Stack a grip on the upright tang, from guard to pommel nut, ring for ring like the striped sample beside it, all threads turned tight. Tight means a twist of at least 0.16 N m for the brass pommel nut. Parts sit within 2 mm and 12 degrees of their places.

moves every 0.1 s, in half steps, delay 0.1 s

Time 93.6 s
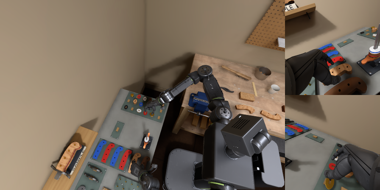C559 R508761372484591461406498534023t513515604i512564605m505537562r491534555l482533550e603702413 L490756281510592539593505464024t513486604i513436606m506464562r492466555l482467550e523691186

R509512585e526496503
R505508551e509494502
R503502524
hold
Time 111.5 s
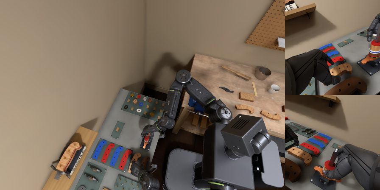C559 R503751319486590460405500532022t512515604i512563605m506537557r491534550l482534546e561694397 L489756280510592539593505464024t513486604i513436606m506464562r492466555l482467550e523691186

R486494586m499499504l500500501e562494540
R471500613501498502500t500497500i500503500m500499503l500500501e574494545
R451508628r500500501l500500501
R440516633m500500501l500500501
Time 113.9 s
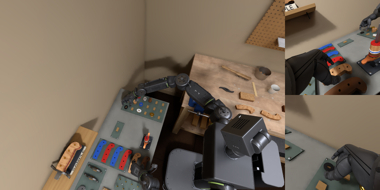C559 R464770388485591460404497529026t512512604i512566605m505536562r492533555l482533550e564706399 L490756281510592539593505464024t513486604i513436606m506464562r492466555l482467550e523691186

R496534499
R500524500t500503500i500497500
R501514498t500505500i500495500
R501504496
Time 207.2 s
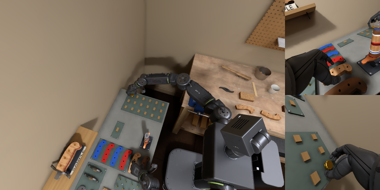C559 R474773416500600500400500491036t512515605i520564606m505564605r492534555l482533550e566707400 L489756281510592539593505464024t513486604i513436606m506464562r492466555l482467550e523692186

Ri500494500
Rt500505500i500494500m500495500
R503498497500500500500t500505500i500494500m500495500
Rt500505500i500494500m500495500
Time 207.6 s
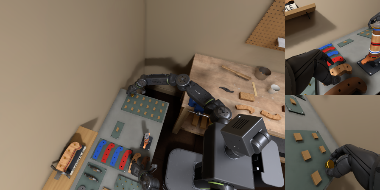C559 R474774415500600500400500490024t512521605i520557606m505558605r492534555l482533550e566709400 L490756281510592539593505464024t513486604i513436606m506464562r492466555l482467550e523692185

Rt500500499i500499499m500495500
Rt501506498i499496498m500499499
Rt502513497i499494498m500497498r500500498l500500498
Rt502516496i499493498m500496498l501500498
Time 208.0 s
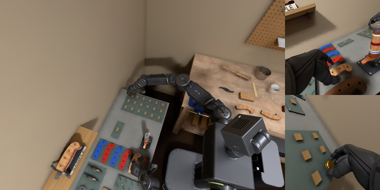C559 R474774415500600500400500491022t512521604i520555605m505556605r492534555l482533550e566709400 L490756281510592539593505464024t513486604i513436606m506464562r492466555l482467550e523692185

Rt501512498i499494499m500496499r500500497
R503494495t501511497i499493498l501500498
R507480481500496500500m500495498r500500498
R512462465500488500500r500500498l500500498
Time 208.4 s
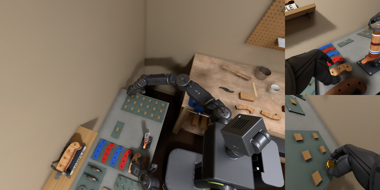C559 R474774415500600500400500491020t513523605i520555606m505556605r492534553l483533548e566709400 L490756281510592539593505464024t513486604i513436606m506464562r492466555l482467550e523692186

R519448444500476500500t501512497r500500498l500500498e526466517
R524440426500462500500r500500498e528462517
R529440414500454500500t501514496i499492498m500495498r500500498l500500498
R529440408498448501500t501515496m500494498r500500498
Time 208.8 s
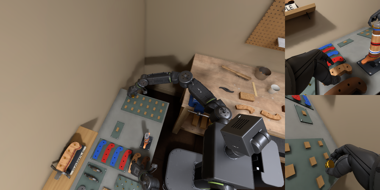C559 R476767407500600500402500478020t512522604i520555605m505556605r492533550l482533545e569704403 L490756281510592539593505464024t513486604i513436606m506464562r492466555l482467550e523692185

R531442407498446501500r500501498l500501498
R530442405498446501500t502515496i498492498
R530444405500446500500
R530444403500446500500
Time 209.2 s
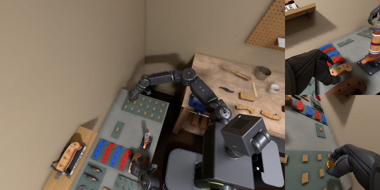C559 R481759393499600500412500452020t512523604i520555606m505556605r492534548l482534543e573701405 L490756281510592539593505464024t513486604i513436606m506464562r492466555l482467550e523692186

R530446403499446498500r499501499l500501499e494480495
R531446403499446498500
R531448403499446498500
R531448403498444499500
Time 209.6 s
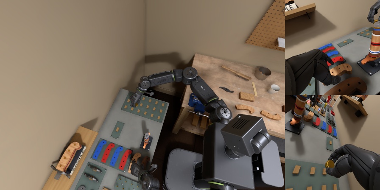C559 R485751379500600500429500430020t512523604i520555606m505556605r491535547l482535543e573698405 L490756281510592539593505464024t513486604i513436606m506464562r492466555l482467550e523692186

R531448401498444501500
R531448401498446501500
R531450401500446500500
R531450401499446498500e462480476
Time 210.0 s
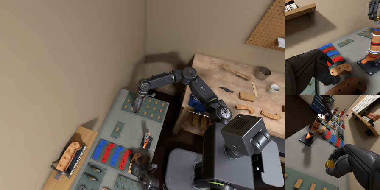C559 R489743365499600500451500413020t512523604i520555606m505556605r491535547l482535543e571696404 L490756281510592539593505464024t513486604i513436606m506464562r492466555l482467550e523692186

R530452403499446498500e461482474
R531452403498446499500e458480471
R531452403498446501500e457482469
R531454403498446501500e454484466
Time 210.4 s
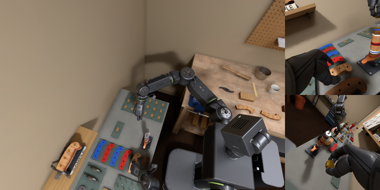C559 R494736350500600500478500402020t512523604i520555606m505556605r491535547l482535543e566693400 L489756281510592539593505464024t513486604i513436606m506464562r492466555l482467550e523692186

R531454401500446500500e450480459
R531456401500448500500e449478455
R531456401500448500500e450470450
R531458403500448500500e450466446
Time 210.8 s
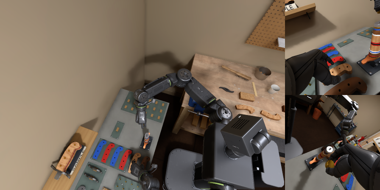C559 R498729335500600500506500400020t512523604i520555606m505556605r491535547l482535543e559690395 L490756281510592539593505464024t513486604i513436606m506464562r492466555l482467550e523692186

R531464409500456500500e455470449
R528474421499466498500e461476453
R521484444e474488468
R512492469498490499500
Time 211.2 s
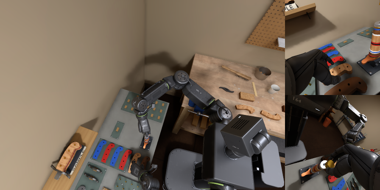C559 R503724321500600500529500404020t512523604i520555606m505556605r491535547l482535543e553685387 L489756280510592539593505464024t513486604i513436606m506464562r492466555l482467550e523692186

R507496488498496501500
hold
hold
hold
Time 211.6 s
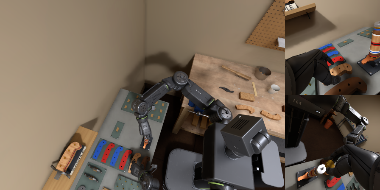C559 R503723318500600500531499405020t512523604i520555606m505556605r491535547l482535543e551684385 L489756280510592539593505464024t513486604i513436606m506464562r492466555l482467550e523692186

hold
hold
R503500503
R501500504
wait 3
